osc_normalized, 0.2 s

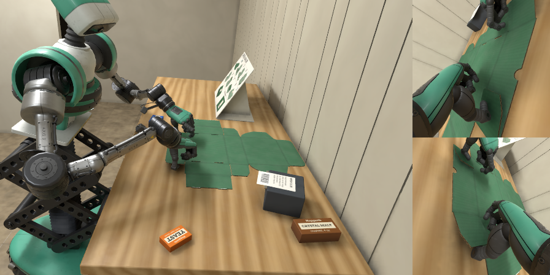R 478 -160 11, 16 1 -99, 48 87 9, 30, tips 16 16 107, 16 79 109, 6 43 74, -10 40 66, -22 39 60. L 483 57 14, 35 5 -94, -72 65 -24, 29, tips 15 -17 107, 16 -78 108, 6 -44 74, -10 -40 66, -21 -39 60. Base. Camera 489 -1100 589, 6 90 -44, 100 -2 9

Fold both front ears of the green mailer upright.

[-0.009, 0.098, 0.118, 0.018, -0.088, 0.102, 0.38, 0.000, 0.000, 0.000, 0.001, -0.002, -0.007, 0.000, 0.000, 0.000, 0.000, 0.000, 0.000, 0.000, 0.000, 0.000, -0.003, -0.002, 0.001, -0.001, 0.003, 0.005, 0.39, 0.006, 0.004, 0.001, 0.000, 0.000, 0.000, 0.000, 0.000, 0.000, 0.000, 0.000, 0.000, 0.000, 0.000, 0.000, 0.000, 0.000, 0.000]
